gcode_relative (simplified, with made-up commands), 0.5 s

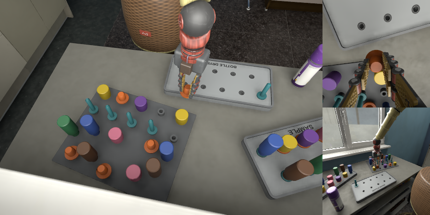R 510 311 113, 1 -1 -100, 9 100 -1, 27. Base. Camera 932 406 711, -46 -22 -86, -37 93 -4

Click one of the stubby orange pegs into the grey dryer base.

G91 G1 X-83.1 Y85.7 Z-3.3 A0.5 B0.2 C0.5 S20.9
